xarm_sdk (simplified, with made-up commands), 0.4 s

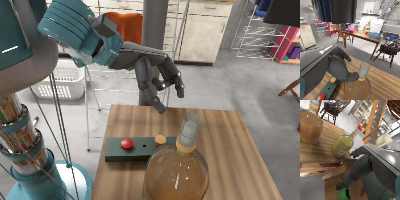R 385 -140 335, 0 0 -100, 100 0 0, 96, tips 15 -12 123, 21 106 124, 4 106 125. L 528 180 372, 71 -1 -71, -1 -100 1, 30, tips 15 -16 124, 15 -78 125, 6 -44 74. Base. Camera 682 -91 622, -46 61 -64, 76 65 7
right.set_servo_cartesian([384.9, -139.7, 334.6, -180.0, 0.0, 90.0])
right.set_gripper_position(850)
right.move_thumb(15.0, -12.0, 123.1)
right.move_index(21.2, 105.6, 124.3)
right.move_middle(4.0, 106.3, 125.3)
left.set_servo_cartesian([527.6, 180.3, 372.1, 179.6, -45.1, -0.2])
left.set_gripper_position(267)
left.move_thumb(14.9, -15.6, 124.1)
left.move_index(15.2, -78.0, 124.8)
left.move_middle(5.8, -43.7, 74.0)
base.move(0.0, 0.0, 0.0)

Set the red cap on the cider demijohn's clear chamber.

left.set_servo_cartesian([474.6, 193.0, 304.4, 179.6, -45.0, -0.2])
left.set_gripper_position(264)
left.move_thumb(15.0, -15.7, 124.1)
left.move_index(15.0, -77.4, 124.6)
left.move_middle(5.7, -43.6, 73.5)
base.move(-0.1, -0.2, 0.0)
